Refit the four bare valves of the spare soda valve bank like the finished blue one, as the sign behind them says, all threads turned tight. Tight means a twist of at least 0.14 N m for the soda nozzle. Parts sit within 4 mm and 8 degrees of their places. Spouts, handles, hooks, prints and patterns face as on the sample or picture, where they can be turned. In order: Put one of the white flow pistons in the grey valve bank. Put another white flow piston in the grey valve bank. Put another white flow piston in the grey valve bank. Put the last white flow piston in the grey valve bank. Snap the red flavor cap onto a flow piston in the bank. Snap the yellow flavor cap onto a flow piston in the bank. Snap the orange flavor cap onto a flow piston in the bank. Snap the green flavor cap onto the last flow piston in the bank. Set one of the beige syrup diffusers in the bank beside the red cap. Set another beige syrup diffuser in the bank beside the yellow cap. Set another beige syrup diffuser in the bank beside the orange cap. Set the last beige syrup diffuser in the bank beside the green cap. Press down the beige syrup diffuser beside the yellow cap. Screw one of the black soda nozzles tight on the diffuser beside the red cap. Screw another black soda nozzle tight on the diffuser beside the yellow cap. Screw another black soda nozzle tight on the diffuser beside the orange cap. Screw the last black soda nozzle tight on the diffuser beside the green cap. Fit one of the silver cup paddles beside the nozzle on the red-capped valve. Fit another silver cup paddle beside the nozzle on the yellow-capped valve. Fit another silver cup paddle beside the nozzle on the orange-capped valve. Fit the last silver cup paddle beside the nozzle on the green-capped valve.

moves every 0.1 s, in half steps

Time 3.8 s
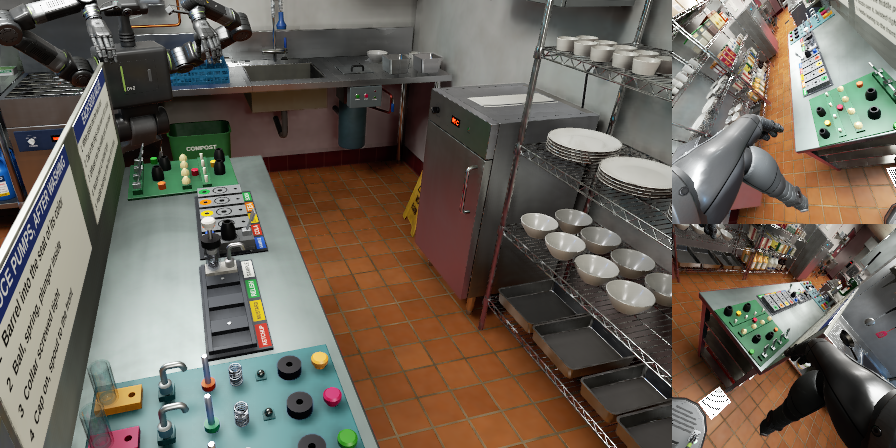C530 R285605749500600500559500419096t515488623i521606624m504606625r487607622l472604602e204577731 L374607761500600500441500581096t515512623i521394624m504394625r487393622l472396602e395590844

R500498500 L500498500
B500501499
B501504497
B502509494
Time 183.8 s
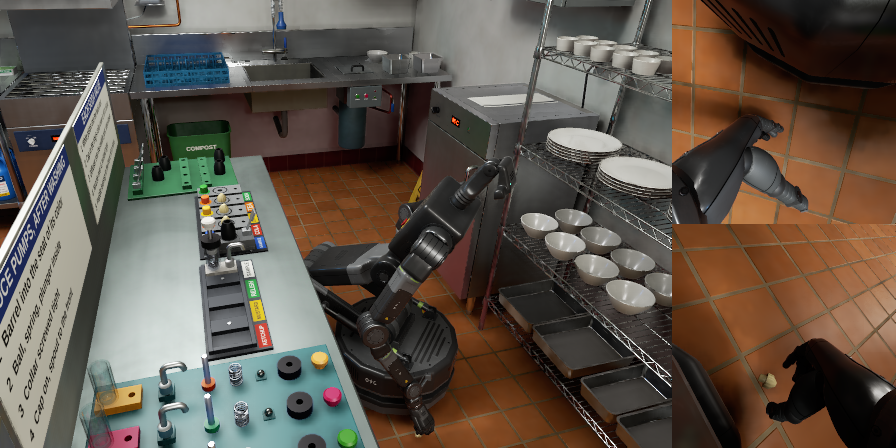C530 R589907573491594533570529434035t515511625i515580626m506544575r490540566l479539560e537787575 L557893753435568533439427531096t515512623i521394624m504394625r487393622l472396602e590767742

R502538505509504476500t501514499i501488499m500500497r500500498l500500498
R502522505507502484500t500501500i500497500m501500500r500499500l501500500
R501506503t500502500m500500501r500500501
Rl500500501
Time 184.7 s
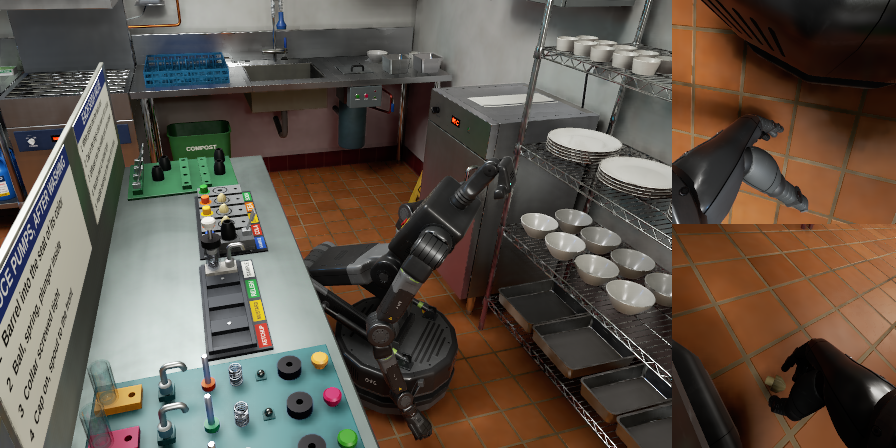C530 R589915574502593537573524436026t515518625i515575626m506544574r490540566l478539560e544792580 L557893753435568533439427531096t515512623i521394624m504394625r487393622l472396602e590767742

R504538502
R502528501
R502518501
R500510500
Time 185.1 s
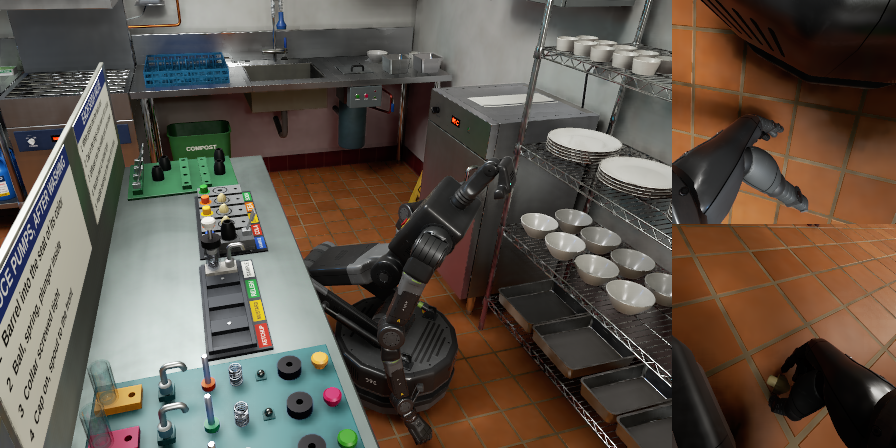C530 R590920574502593537575524438025t515518625i516573625m506544574r490540566l478539560e554796581 L557893753435568533439427531096t515512623i521394624m504394625r487393622l472396602e590767742

R497506501
R497506503t500503500i499499501
Rt500506500i499497501
R496506505501498503500i500497500
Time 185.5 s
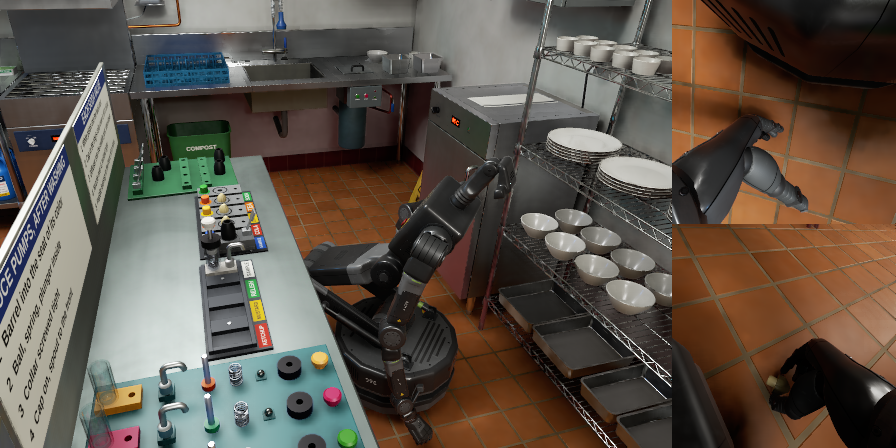C530 R591920574502593537575523438020t515522625i515571626m506544574r490540566l478539560e555796582 L557893753435568533439427531096t515512623i521394624m504394625r487393622l472396602e590767742

Rt500505500i500495500
Rt500505500
R493504506t500505500
Rt500505500i500495500
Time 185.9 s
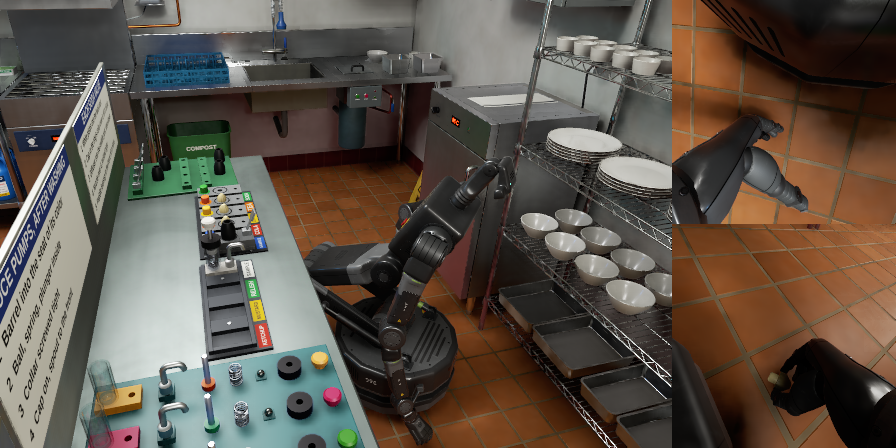C530 R591920574502593537576523439014t515528625i515570626m506544574r490540566l478539560e555796582 L557893753435568533439427531096t515512623i521394624m504394625r487393622l472396602e590767742

Rt500502500i500494500
R493506506t500502499i500496499
Rt500507498i501492498m500500498r500500498l501500499
Rt500511497i501488497m500500497r500500497l501500497
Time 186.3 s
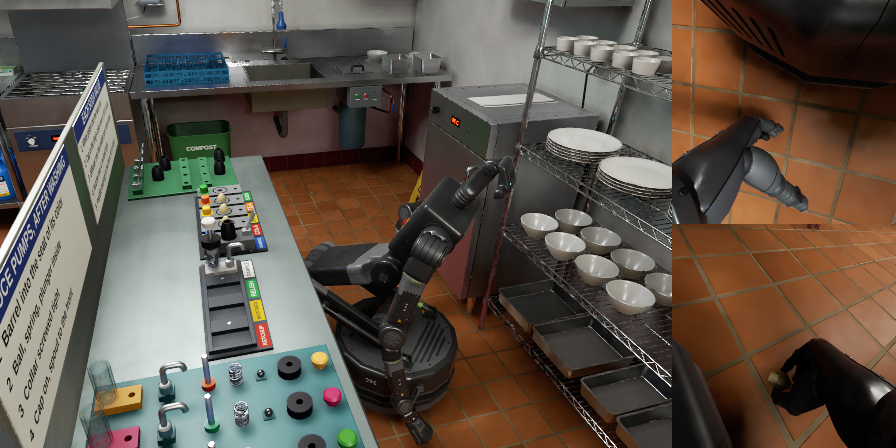C530 R591920574502593537576522439013t515529624i515569626m506544574r490540566l479539559e555796581 L557893753435568533439427531096t515512623i521394624m504394625r487393622l472396602e590767742

Ri501487497m500500497r500500497
Rm500500497r500500497l501500497
R491498505t501509498m500500497r500500497
R489488504m500500497r500500497l501500498
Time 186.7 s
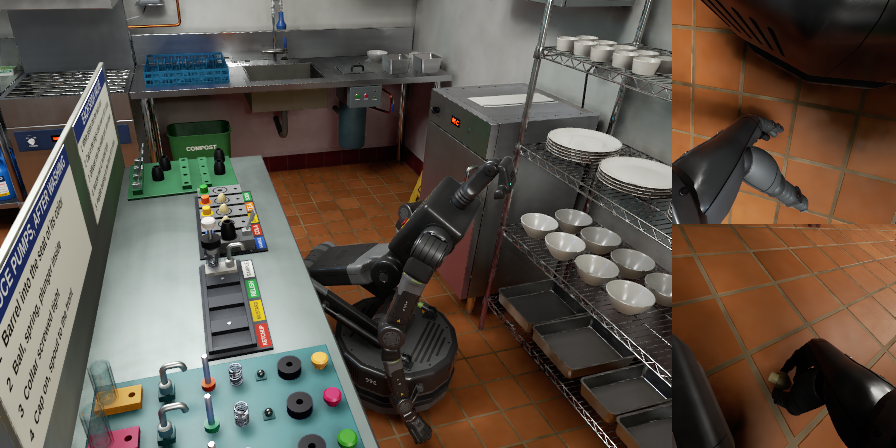C530 R590920574501593537575523439011t515530624i515568625m506544570r490540562l479539556e554796581 L557893753435568533439427531096t515512623i521394624m504394625r487393622l472396602e590767742

R496476500m500500497r500500497l500500498
R499466497t501507498i501492498m500500497l500500498
R497454497t501504499i501495499m500500497r500501498l500501498
R496440494l500501499
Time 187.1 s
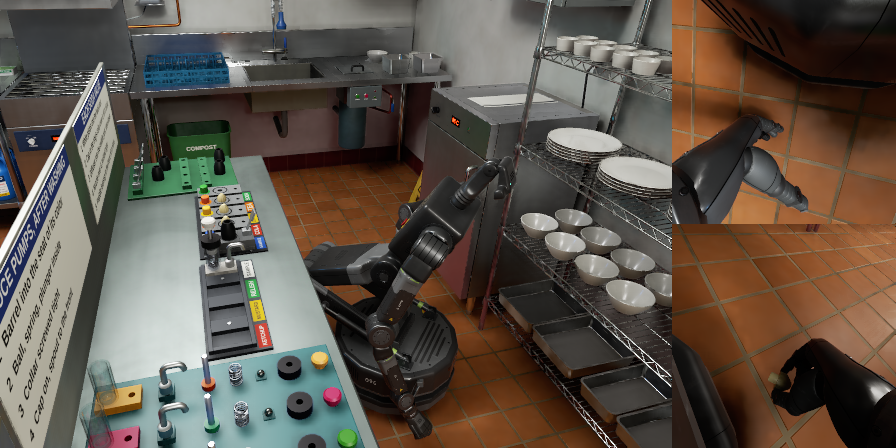C530 R589912574501593537575524439013t515528624i515568625m506544566r490541559l479540553e543791578 L557893753435568533439427531096t515512623i521394624m504394625r487393622l472396602e590767742

R494426495t500506499i501494499r499502500l500501500
R495422496m500500501
R495426498t500507498i501493498r500501500
R496438498t501508498i501492498m500501500r500501499l500501499
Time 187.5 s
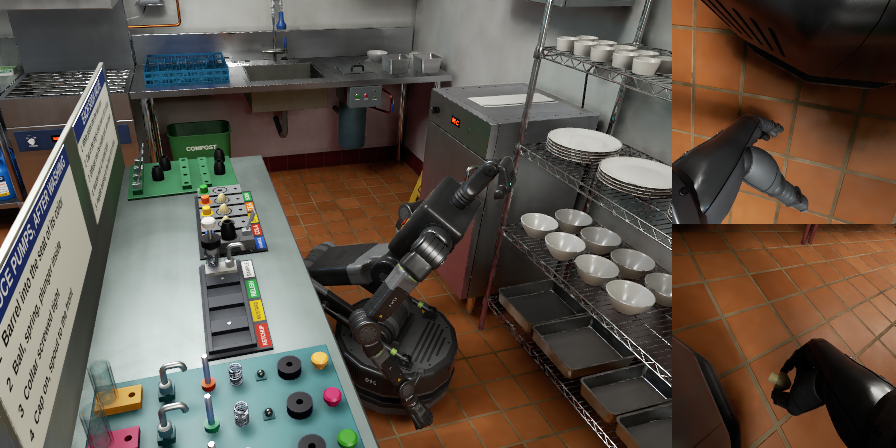C530 R588898573501593537575524439012t515529624i515568625m506544566r490542559l479540553e530781571 L557893753435568533439427531096t515512623i521394624m504394625r487393622l472396602e590767742

R498464499t501509498i501491498m500501498r500501498
R501486498t501508498i501492498l500501499
Rt500505499i500495499
Rm500499501r500499501l501500501
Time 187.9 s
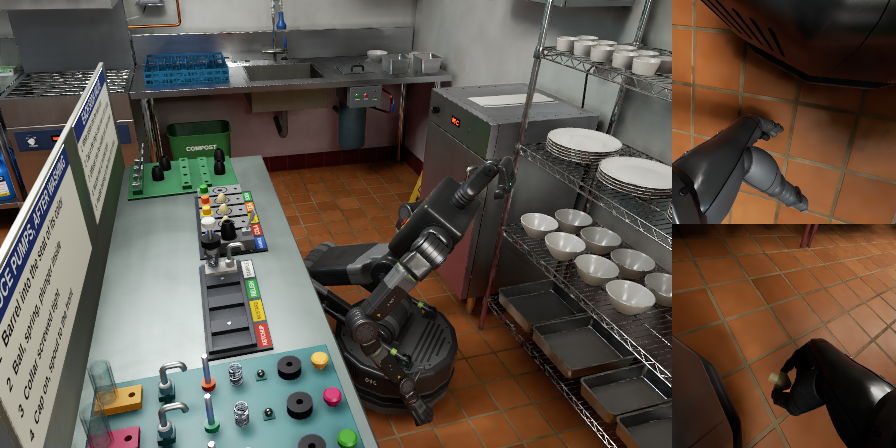C530 R588893573501593537575524439013t515529624i515568625m506545564r490543557l478542552e527778568 L557893753435568533439427531096t515512623i521394624m504394625r487393622l472396602e590767742

Rm500499502l501499501
hold
R501498498 L502498501
R503492497e501492498 L503492499e495492498
R505482498e501484503 L505484498499500497500e494484499
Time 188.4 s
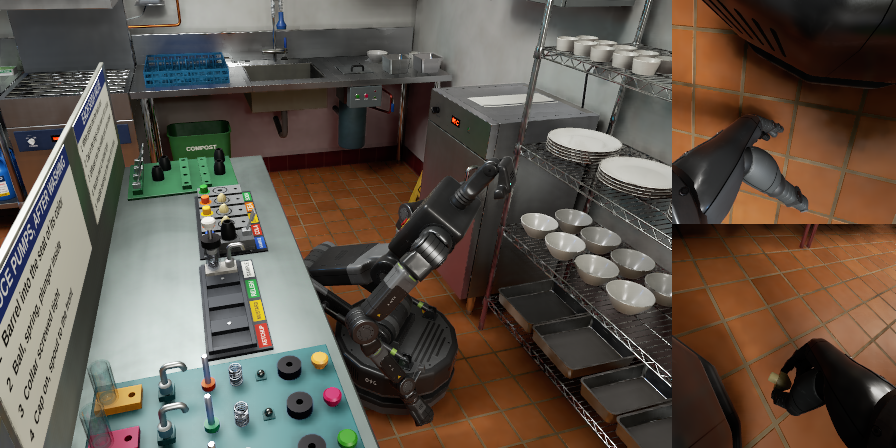C530 R588893572501593537575524439012t515529624i515568625m506544566r490542558l479541553e527777568 L558893753435568533439427531096t515512623i521394624m504394625r487393622l472396602e590766742

R505472498e501474507 L504476495e495474502
R503464499498500499500e500466509 L503468499e498468505
R503456499e501458507 L503460499e497460507
R500452500e500454504 L502452501500500500500e497452512
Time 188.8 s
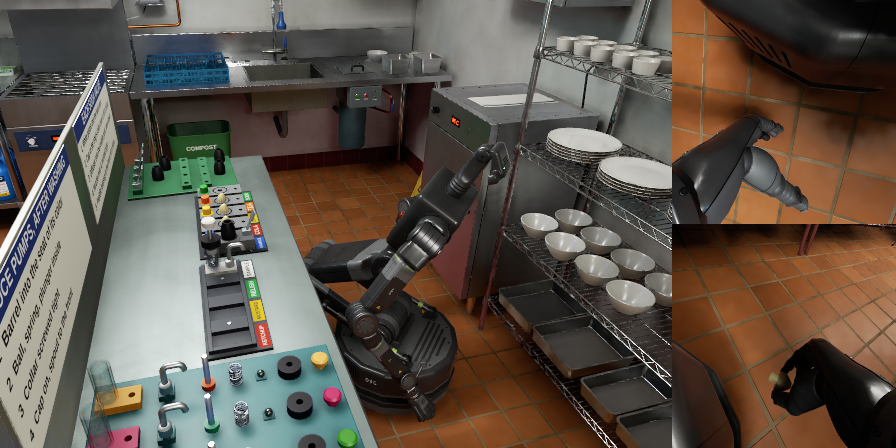C530 R589885572502593536576523439012t515529624i515568625m506544566r490542558l479541553e527770569 L559887752436569533438428532096t515512623i521394624m504394625r487393622l472396602e589759744

R503446499e497450503 L501446498e496446518
R500446500500500500500e495450502 L501446498e497446521
R500450500e497452503 L501450498e498452514
R500456500e501456503 L499456502500500500500e498456510
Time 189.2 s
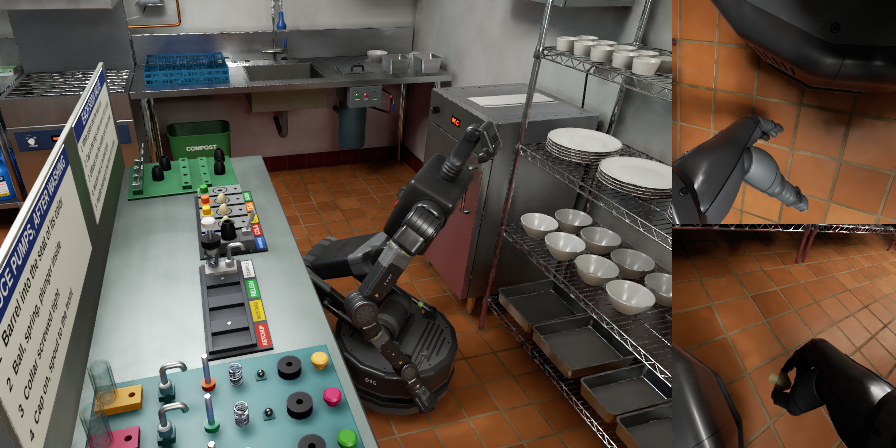C530 R590874572502593536576522438012t515529624i515568625m506544566r490542558l479541553e526760570 L559876752436570533438428532096t515512623i521394624m504394625r487393622l472396602e588748747

R502458501e503458503 L500456500e497458507
R500456500e501456503 L502454501e498456510
R501454498e501454503 L500454500e498456510
R498458499e503456503 L497456501e497458507
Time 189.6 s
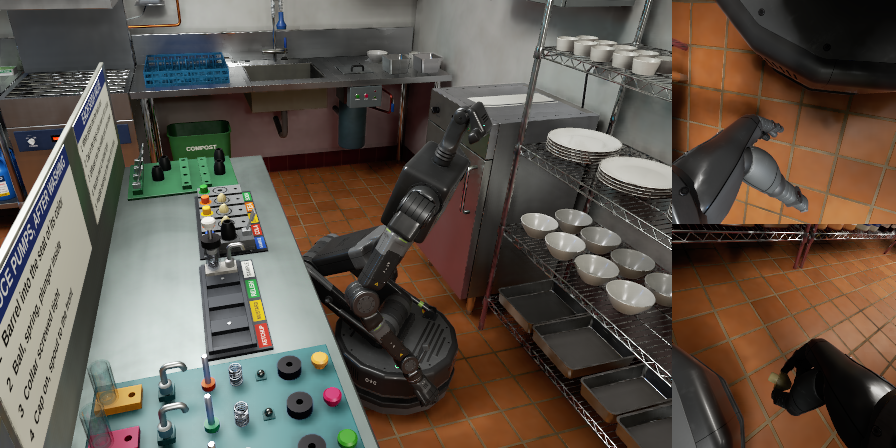C530 R590865572502593536576522438012t515529624i515568625m506544566r490542558l479541553e526751571 L560867752436570533438429532096t515512623i521394624m504394625r487393622l472396602e588739749

R500458500e503456503 L500456500e495458506
R500454500e499454502 L500452500e496454509
R500456500e501454503 L500454500e496456509
R498460499e503458503 L499458502e496460505
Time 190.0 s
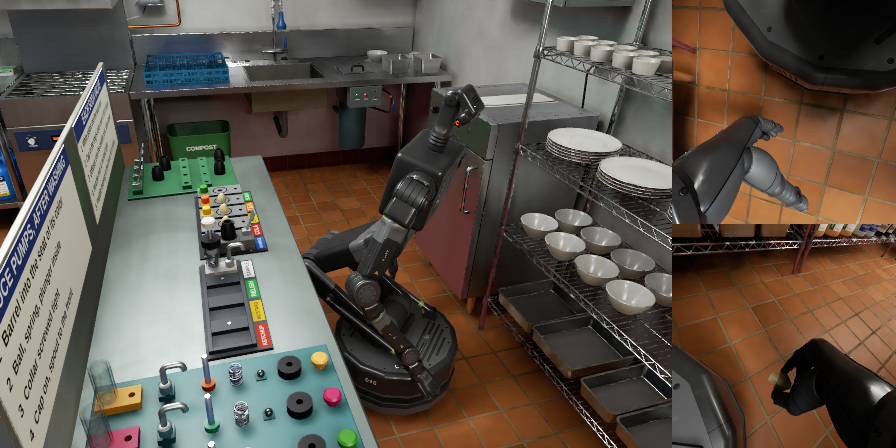C530 R590856572502593536576522438012t515529624i515568625m506544566r490542558l479541553e526741571 L559858752436570533438428532096t515512623i521394624m504394625r487393622l472396602e587729751

R500458500502500501500e501456503 L500456500e495458506
R500456500e501456503 L499454502e497456507
R499456502e498456504 L498454499e495456506
R500456500e498456504 L498452499e494456508
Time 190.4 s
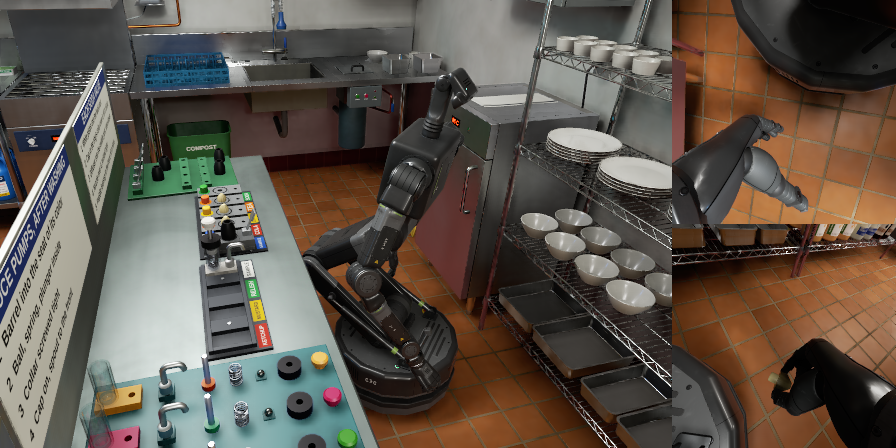C530 R590847572502593537576523439012t515529624i515568625m506544566r490542558l479541553e527732572 L559848752436570533438428532096t515512623i521394624m504394625r487393622l472396602e586720753

R497460501e501458503 L498456499501500503500e495458506
R500458500e499458502 L500456500e496458505
R500458500e499458502 L500456500e493458506
R500458500e499458502 L499456502e493458506
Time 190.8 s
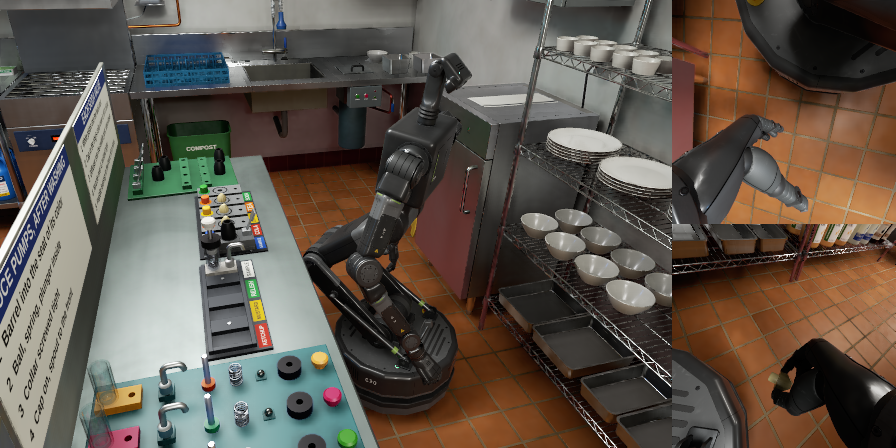C530 R589839572502593537576523439012t515529624i515568625m506544566r490542558l479541553e527723572 L559840752436569533438428531096t515512623i521394624m504394625r487393622l472396602e585711754

R497460501e501458503 L499458502e494460504
R499460502501500503500e500458504 L499456502e494458504
R500460500e500458504 L499456502e494458504
R500458500e499458502 L499456502e494458504
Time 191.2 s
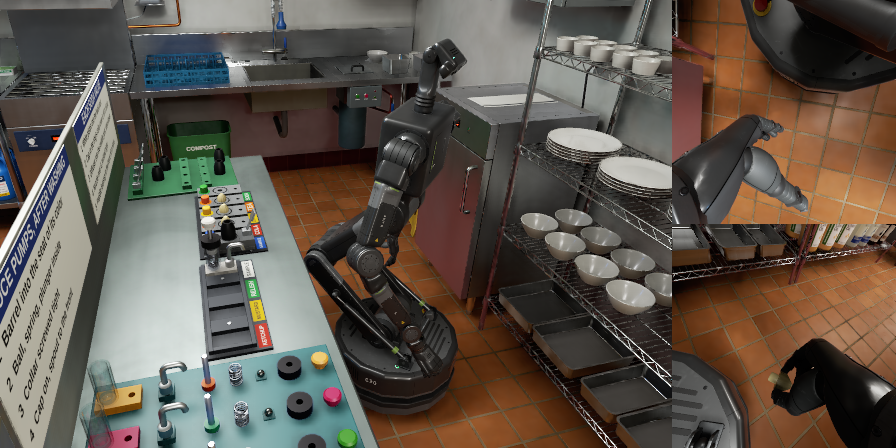C530 R589829572501593537575524439012t515529624i515568625m506544566r490542558l479541553e527714573 L558830752436569533438428531096t515512623i521394624m504394625r487393622l472396602e584702755

R498458499e497456501 L500456500e492458503
R498460499e498456504 L498456499e492458503
R497464501e502460505 L498460499e493462497
R499470502e510462507 L497468501501500503500e493468490
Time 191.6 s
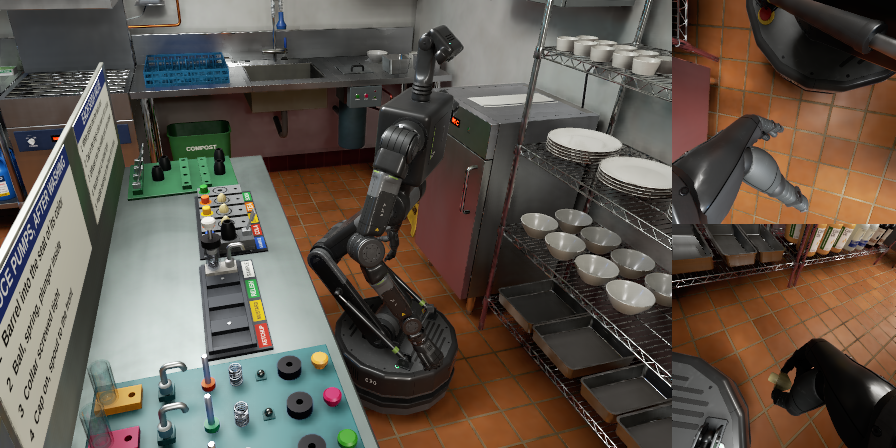C530 R588822572501593537575524439012t515529624i515568625m506544566r490542558l479541553e528706573 L558823752436569533438428531096t515512623i521394624m504394625r487393622l472396602e582694756

R498480499e508472506 L499476502e493478490
R500488500e503486503 L500486500e493488497
R500496500
L501496498
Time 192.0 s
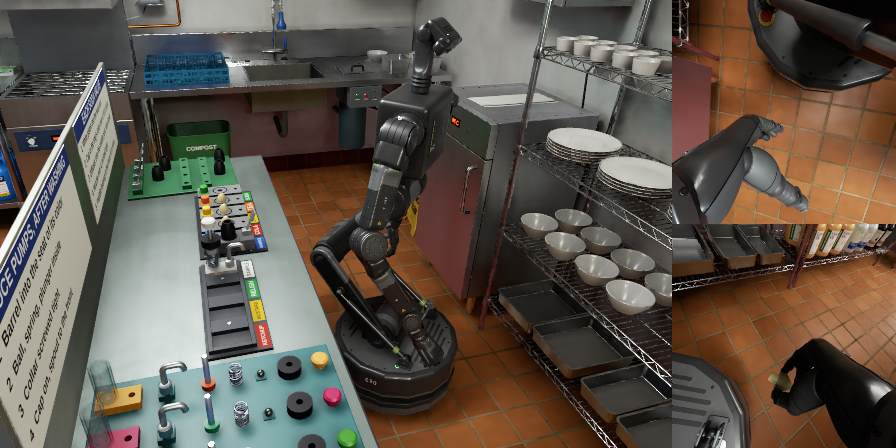C530 R588819573501593537575524439012t515529624i515568625m506544566r490542558l479541553e529702574 L557819753435568533439427531096t515512623i521394624m504394625r487393622l472396602e582691754

hold
hold
hold
R509484489497498501500
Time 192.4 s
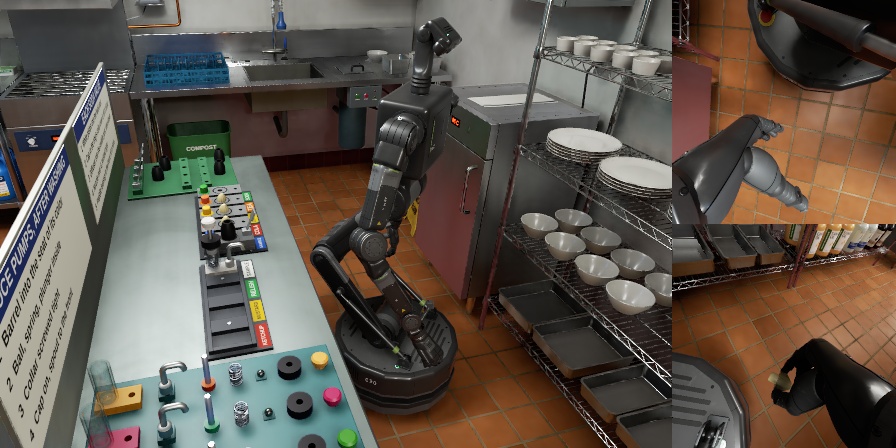C530 R588818572501593537575524439012t515529624i515568625m506544566r490542558l479541553e529702574 L557818753435568533439427531096t515512623i521394624m504394625r487393622l472396602e582691755

R518468480496494500500
R529450469494492499500
R532440464494492499500
R538426456494492499500
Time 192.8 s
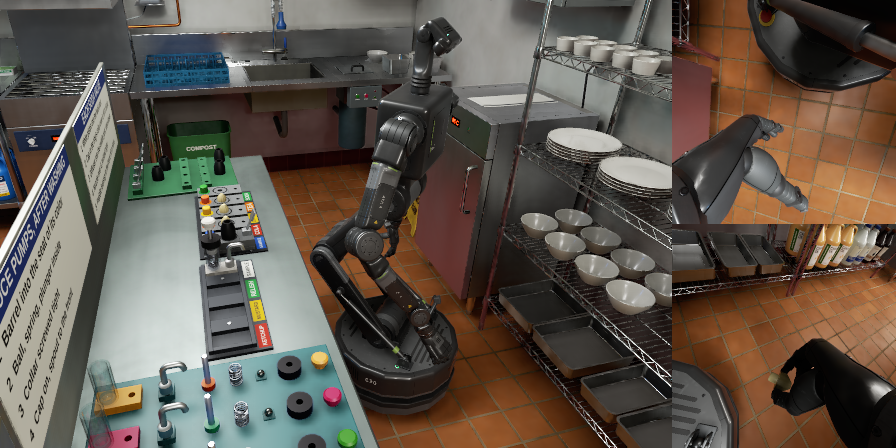C530 R593808566499595533579521442012t515529624i515568625m506544566r490542558l479541553e526698569 L557818753435568533439427531096t515512623i521394624m504394625r487393622l472396602e582690755

R542416451491492500500
R545412450491492500500t499505499i501494499m500500501r500500501l500500501
R541412453494492499500
R540408455494492499500
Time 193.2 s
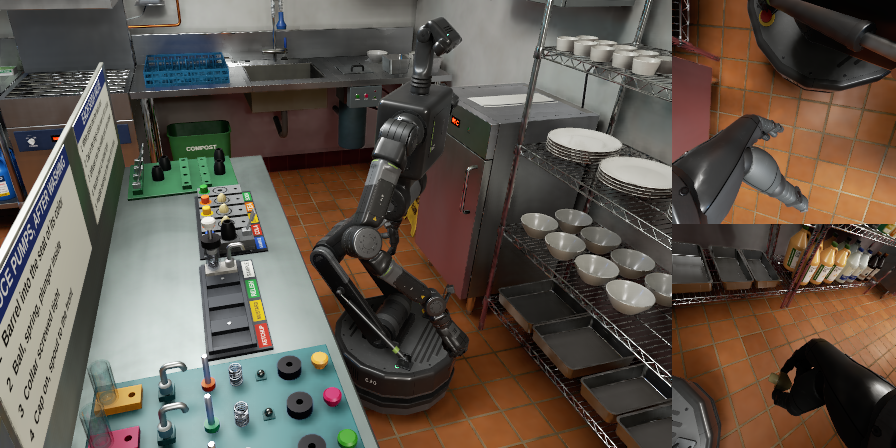C530 R602790555498596527582517445012t514528624i515568625m506544566r490542559l478541554e523690558 L557818753435568533439427531096t515512623i521394624m504394625r487393622l472396602e582690755

R540406455494492499500
R540406457494492499500
R537406458494492499500
R534404458494492499500
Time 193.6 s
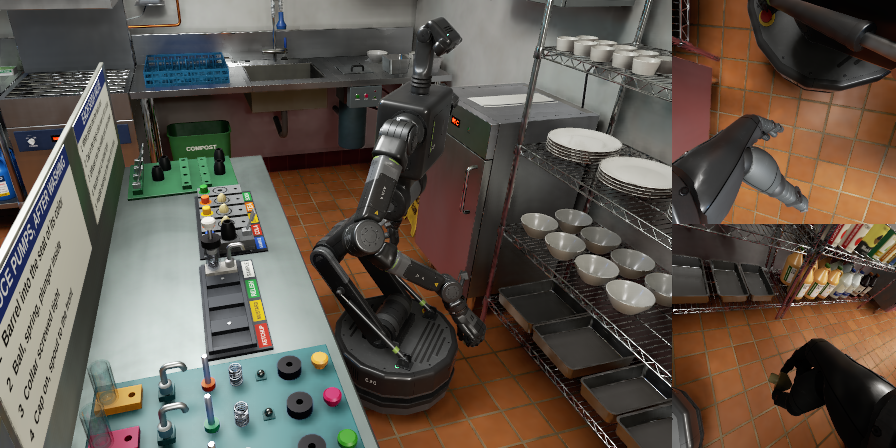C530 R610770546497598521585514449012t514528624i515568625m506544566r490542559l478541554e523681547 L557818753435568533439427531096t515512623i521394624m504394625r487393622l472396602e582690755

R533402460494492499500
R533402462494492499500
R532402464493492501500
R530402468493492501500
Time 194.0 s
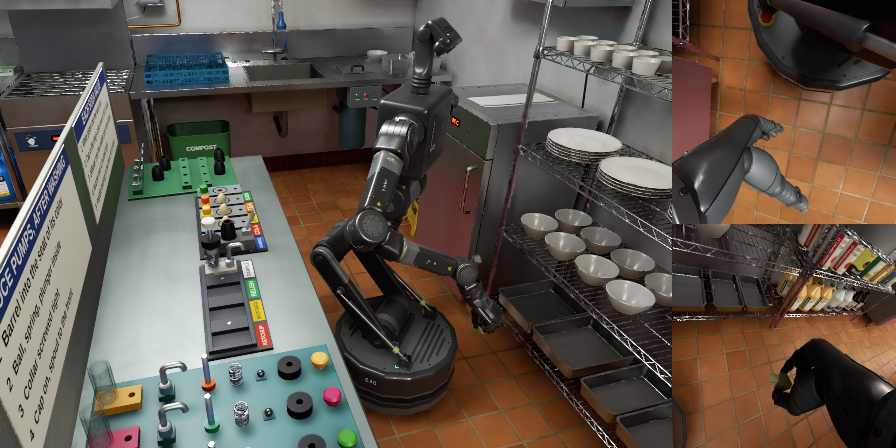C530 R616749538496599516588511453012t514528624i515568625m506544566r490542559l478541554e524670538 L557818753435568533439427531096t515512623i521394624m504394625r487393622l472396602e581690755

R530400468494492499500
R528396469494492499500
R525396470494492499500t502505499i501495499
R523398473494492499500
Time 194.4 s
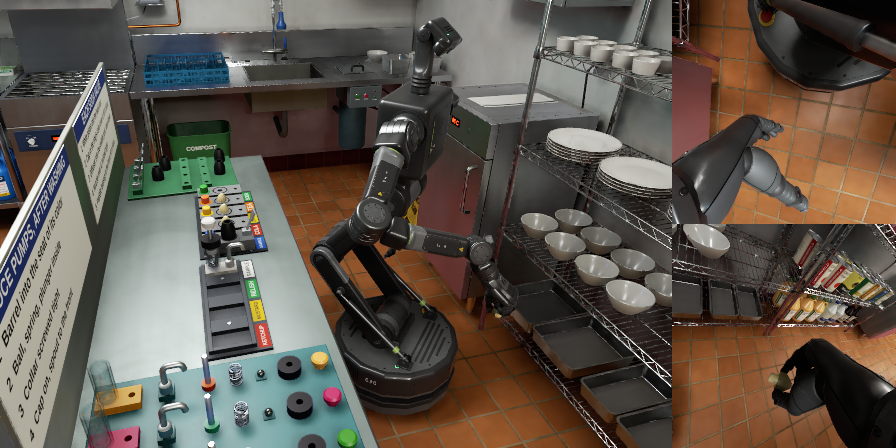C530 R621728531496599511590508458013t515528624i515568625m506544566r490542559l478541554e525659532 L557818753435568533439427531096t515512623i521394624m504394625r487393622l472396602e581690755

R525396474494492499500
R522394475493492501500
R522394477493492501500
R518394480494492499500
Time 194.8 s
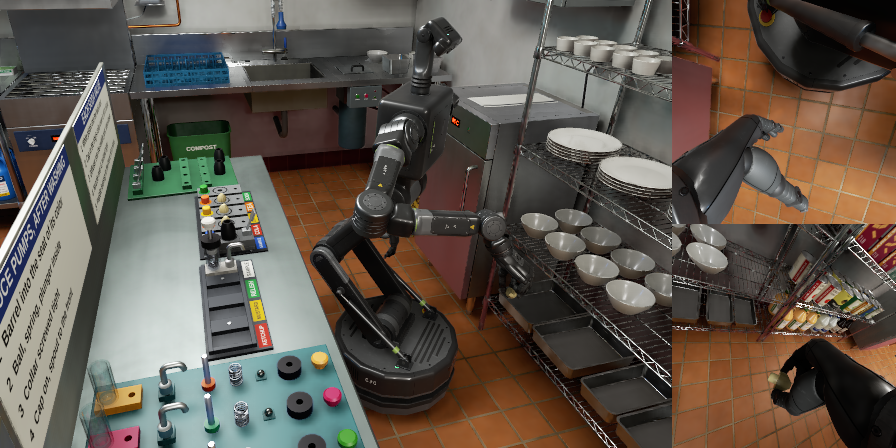C530 R625709527495600506592507462013t515528624i515568625m506544567r490542559l478541554e527652529 L557818753435568533439427531096t515512623i521394624m504394625r487393622l472396602e581690755

R517392481494492499500
R514392484494492499500
R513392486494492499500
R512392488494492499500e518478490
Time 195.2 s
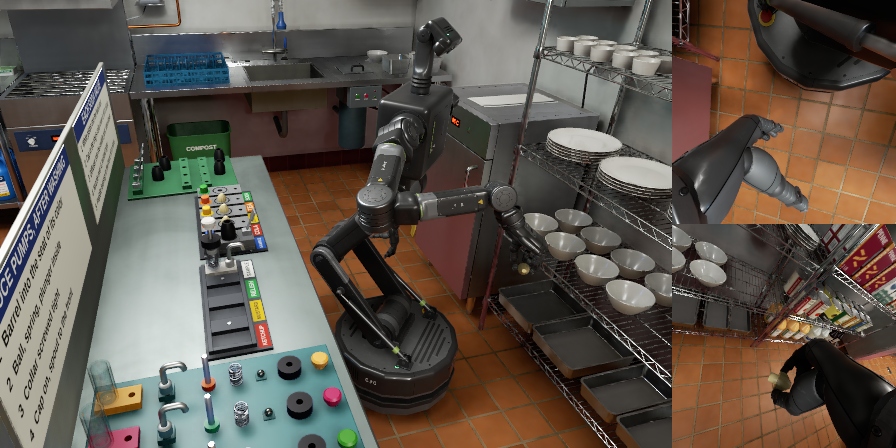C530 R628683522496600500595504468013t515528624i515568625m506544567r490542559l478541554e529647527 L557818753435568533439427531096t515512623i521394624m504394625r487393622l472396602e581690755

R510392492493492501500
R506392492491492500500
R504390495492492499500
R503390499494492499500
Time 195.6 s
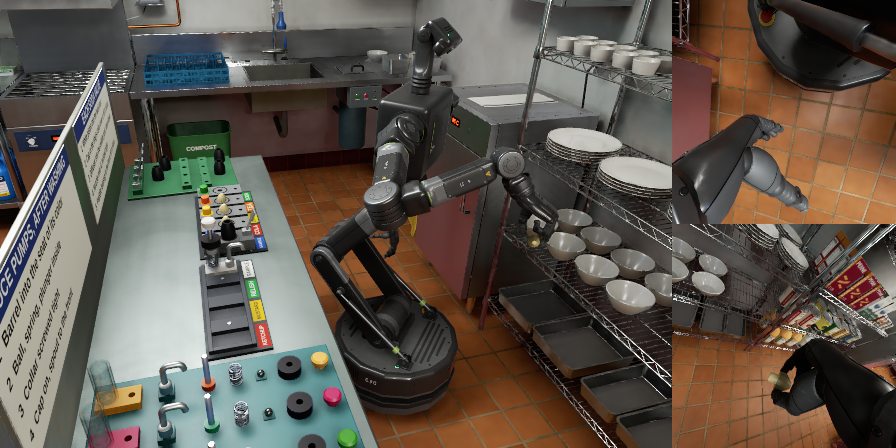C530 R628660521497600494596501474013t515528624i515568625m506544567r490542559l478541554e534644525 L557818753435568533439427531096t515512623i521394624m504394625r487393622l472396602e581690755

R502390501493492501500
R498398504493492501500
R498406505494492499500
R498426505494492499500
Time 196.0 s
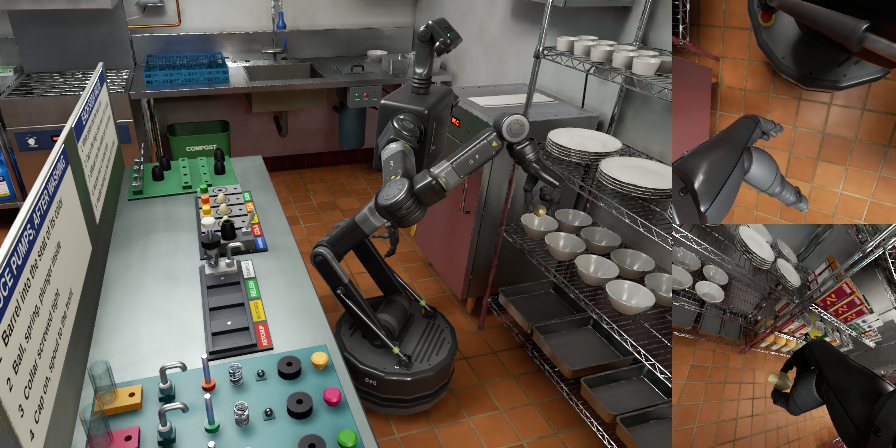C530 R627640521498599489598500479013t515528624i515568625m506544567r490542559l478541554e544640523 L557818753435568533439427531096t515512623i521394624m504394625r487393622l472396602e581690755

R498446505493494501500
R498470504496496500500
hold
R503498499
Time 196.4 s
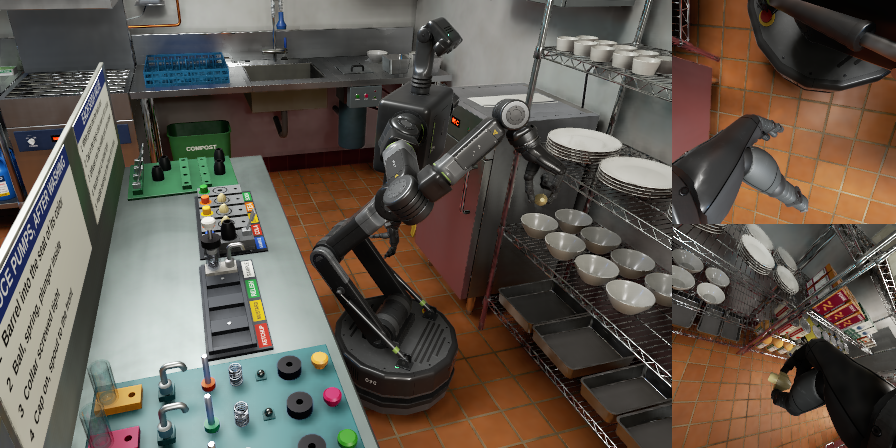C530 R627634522498599486598499482013t515528624i515568625m506544567r490542559l478541554e547638523 L557818753435568533439427531096t515512623i521394624m504394625r487393622l472396602e581690755

hold
hold
B500500497
B499499491
B498498484
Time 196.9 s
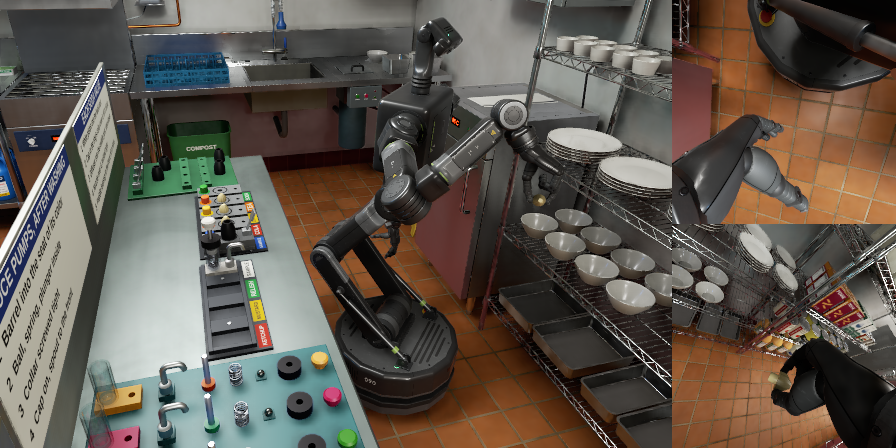C530 R624634521498599486598500480013t515528624i515568625m506544567r490542559l478541554e546638523 L559818753435568534440427532096t515512623i521394624m504394625r487393622l472396602e582690755

B497498477
B496498470
B495497464
B494496458
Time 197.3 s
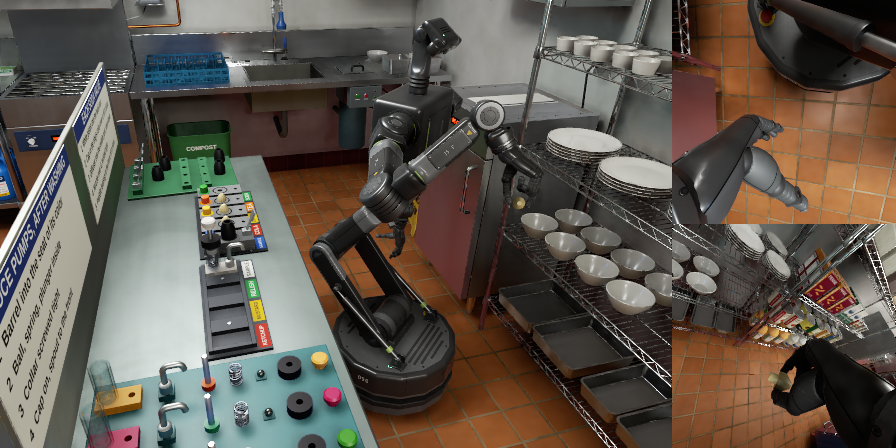C530 R609634516496599486596499471013t515528624i515568625m506544567r490542559l478541554e533638526 L566818753439568540443427538096t515512623i521394624m504394625r487393622l472396602e588690753

B493496453
B493495447
B492495441
B492495437
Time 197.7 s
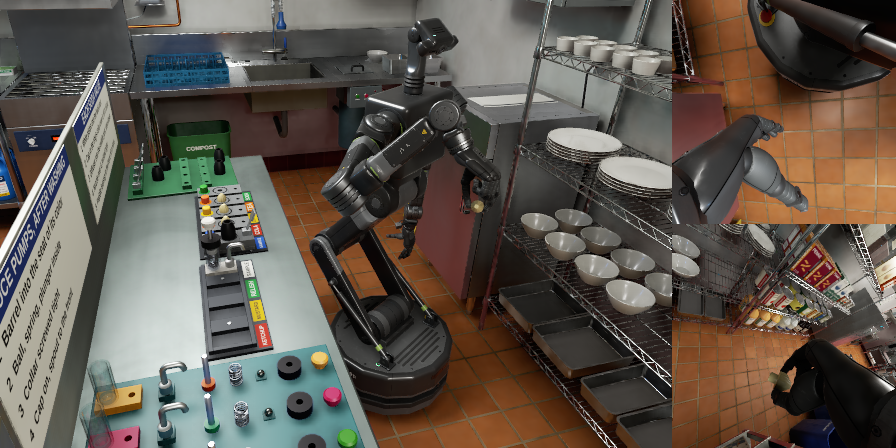C530 R582634511494599487590499456013t515528624i515568625m506544567r490542559l478541554e509638533 L578818753446568550450427546096t515512623i521394624m504394625r487393622l472396602e600690749

B491494433
B491494428
B490494424
B489493422
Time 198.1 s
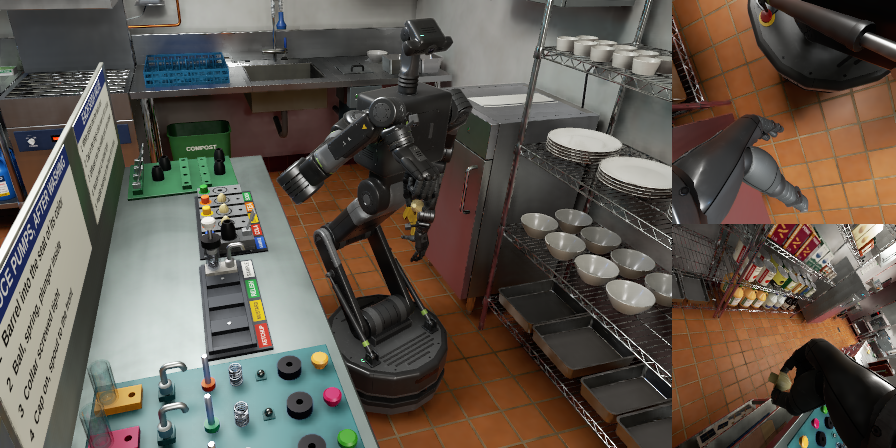C530 R551634512492599489580499440013t515528624i515568625m506544567r490542559l478541554e480638548 L591818749457568559459427555096t515512623i521394624m504394625r487393622l472396602e614690740

B489493419
B489493416
B488493416
B488493414
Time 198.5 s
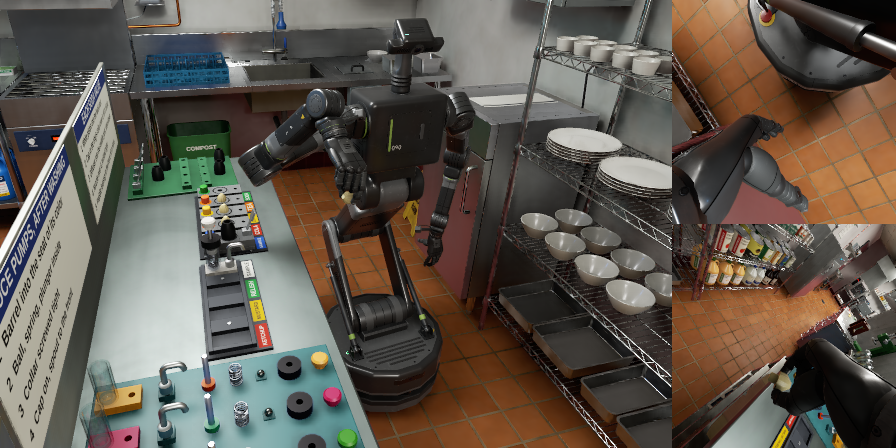C530 R505634523489599491560499420013t515528624i515568625m506544567r490542559l478541554e451638573 L610818740474568568476427564096t515512623i521394624m504394625r487393622l472396602e627690727

B488493413
B488493413
B488493414
B489493415
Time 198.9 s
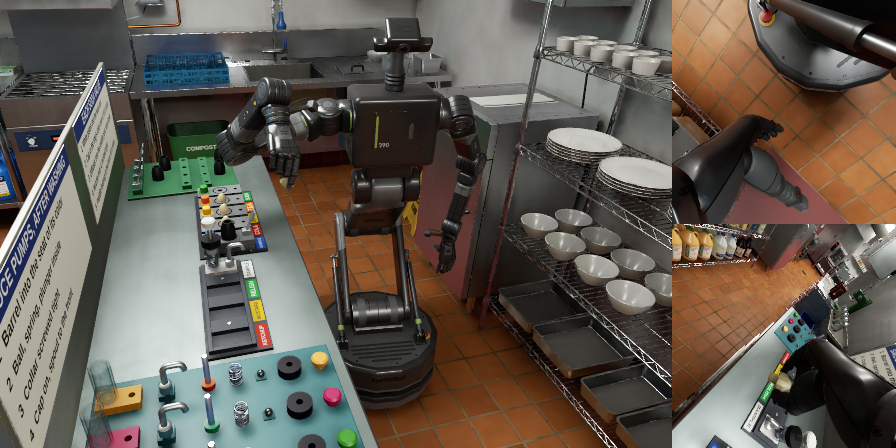C530 R472634541488599494541499409013t515528624i515568625m506544567r490542559l478541554e428638606 L622818729490568572491427568096t515512623i521394624m504394625r487393622l472396602e638690710

B489493417
B489493419
B489493422
B490494424
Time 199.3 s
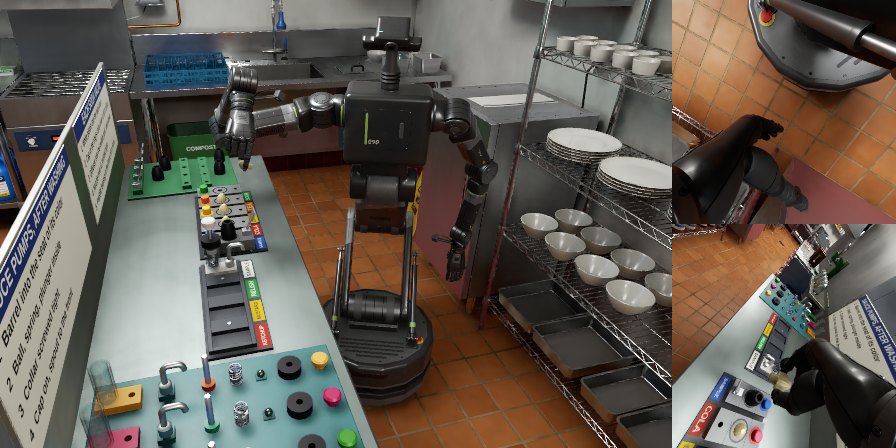C530 R438634571486599497515499401013t515528624i515568625m506544567r490542559l478541554e414638642 L633818712510568572509427568096t515512623i521394624m504394625r487393622l472396602e643690693

B490494428
B491494432
B491494437
B492495441
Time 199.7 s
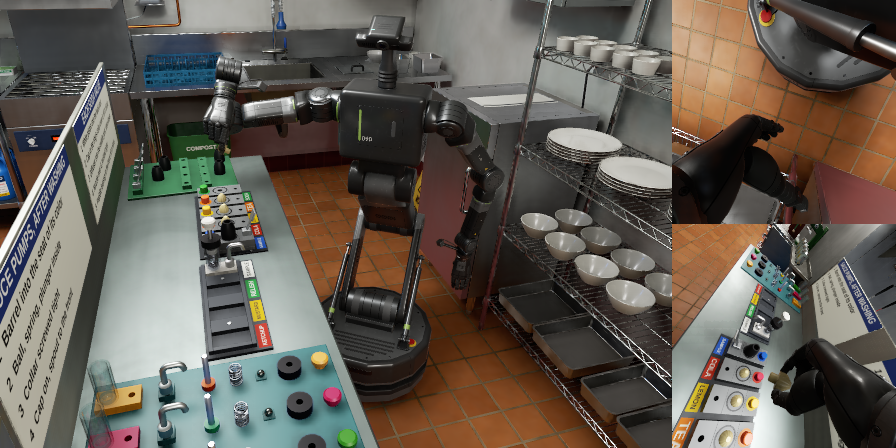C530 R421634596486599500497499400013t515528624i515568625m506544567r490542559l478541554e410638674 L638818700523568569521427565096t515512623i521394624m504394625r487393622l472396602e644690677

B493496447
B494496453
B495496459
B495497465
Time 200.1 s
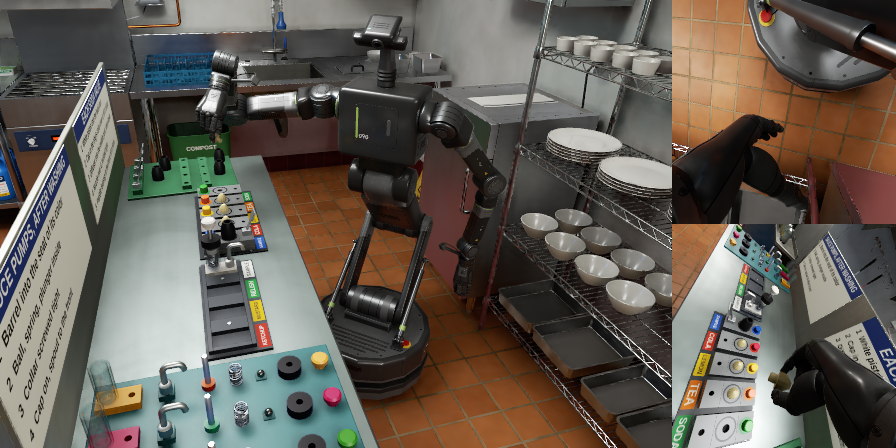C530 R410634619486599502482499402013t515528624i515568625m506544567r490542559l478541554e411638696 L641818689533568565531427561096t515512623i521394624m504394625r487393622l472396602e643690666

B496498471
B497498477
B498498484
B499499491
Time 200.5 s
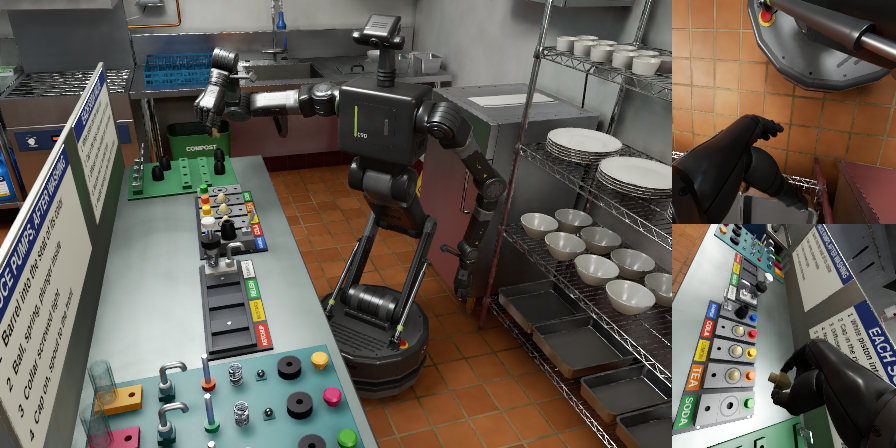C530 R407634629486599503476499403013t515528624i515568625m506544567r490542559l478541554e413638708 L641818684537568563535427559096t515512623i521394624m504394625r487393622l472396602e642690660

hold
hold
hold
hold
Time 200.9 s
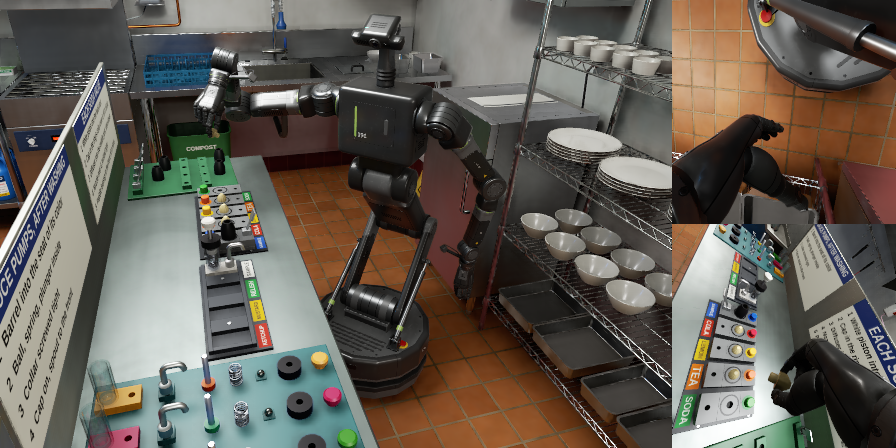C530 R407634629486599503475499403013t515528624i515568625m506544567r490542559l478541554e413638708 L641818684537568563535427559096t515512623i521394624m504394625r487393622l472396602e642690660

hold
hold
hold
R503510499502498514500
R504520502507498527500
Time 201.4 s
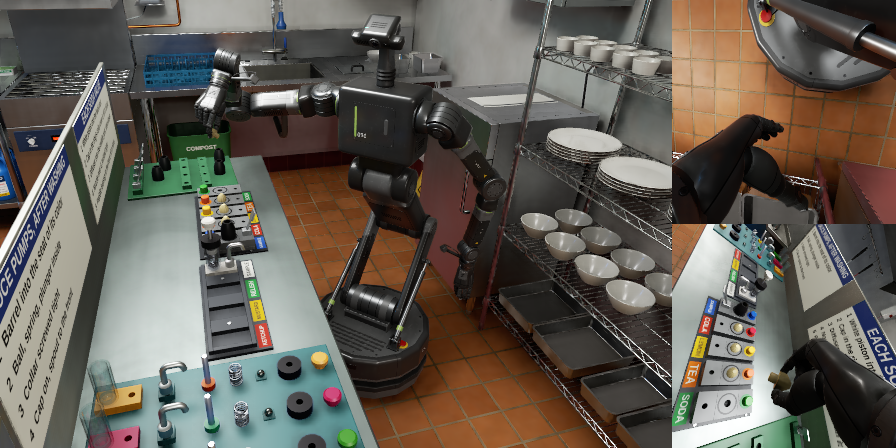C530 R407636630480598504476499403013t515528624i515568625m506544567r490542559l478541554e413638709 L641818684537568563535427559096t515512623i521394624m504394625r487393622l472396602e642690660

R506530505508498535500
R504538506508498535500
R503548508508496535500
R502556510508496535500
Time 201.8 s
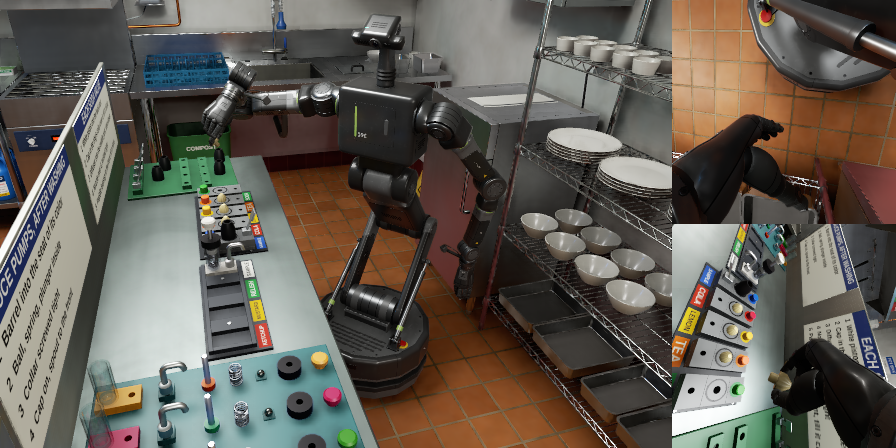C530 R406644632456589509478499402013t515528624i515568625m506544567r490542559l478541554e414639714 L641818684537568563535427559096t515512623i521394624m504394625r487393622l472396602e642690660

R504562511508496535500
R504568511508498535500
R502572510508498535500
R502572510508496535500
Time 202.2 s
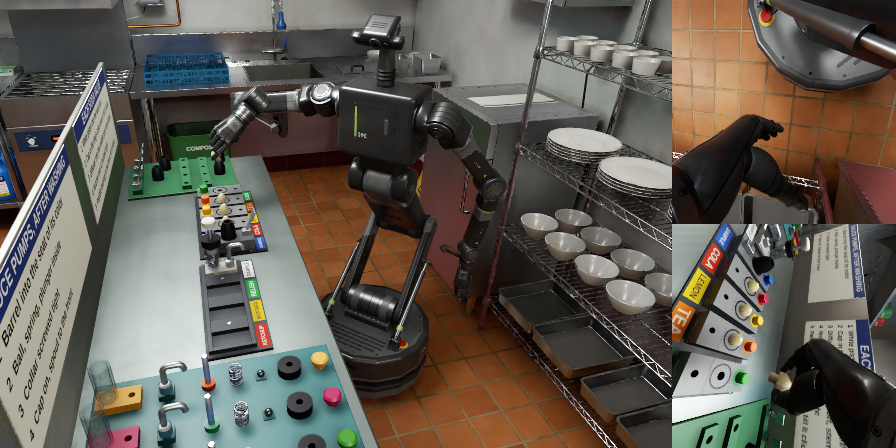C530 R406656634437577513480499402013t515528624i515568625m506544567r490542559l478541554e415641722 L641818684537568563535427559096t515512623i521394624m504394625r487393622l472396602e642690660

R503574508508496535500
R504574506508498535500
R503568503507498534500
R501562503508496535500t501507498i500494499
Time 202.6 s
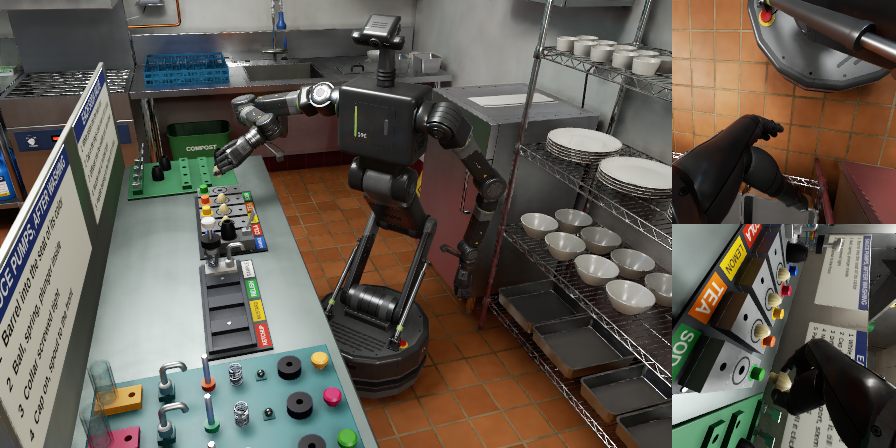C530 R406672637418555515482500402013t515528624i515568625m506544567r490542559l478541554e417646724 L641818684537568563535427559096t515512623i521394624m504394625r487393622l472396602e642690660

R502552501508496535500t501506498i500495499r500500499
R503544499507498532500t501505499
R501532498505498522500
R501522498503498512500
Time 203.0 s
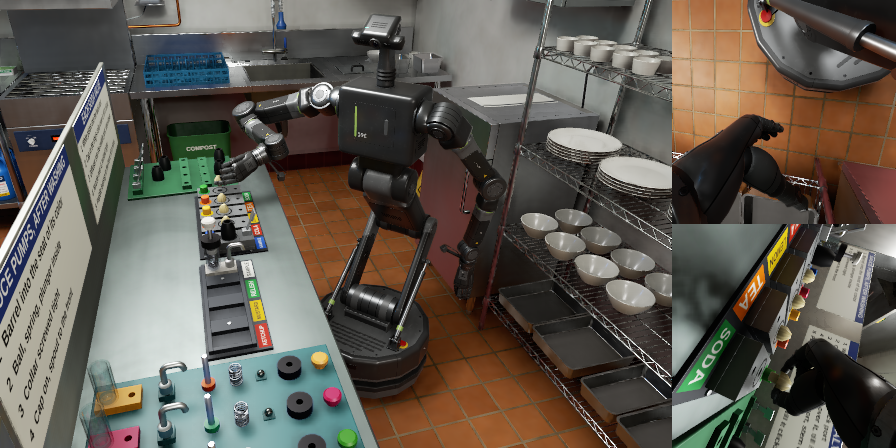C530 R406680637409538515484502401012t516529624i515569625m506544567r490542559l478541554e418653722 L641818684537568563535427559096t515512623i521394624m504394625r487393622l472396602e642690660

R499510497
hold
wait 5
R499498497
hold
